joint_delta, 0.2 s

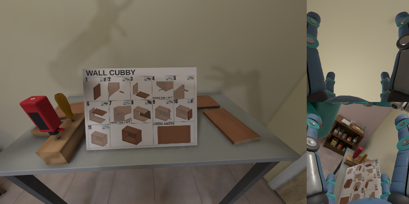R joints 43 36 -13 110 132 -76 60, 342 -94 492, -40 91 -7, 90 37 -24, 126, tips 0 -73 123, 72 0 123, 0 72 123, -72 0 123. L joints 39 95 -12 123 31 -35 72, 518 365 662, 97 -19 15, 15 -3 -99, 126, tips 0 73 123, 73 0 123, 0 -73 123, -73 0 123. Torso joints 580. Base. Head 17 32. Camera 161 26 376, 81 25 -54, 30 -96 0

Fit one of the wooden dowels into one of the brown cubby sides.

R501500500500500500501500 L550522439497646415627500
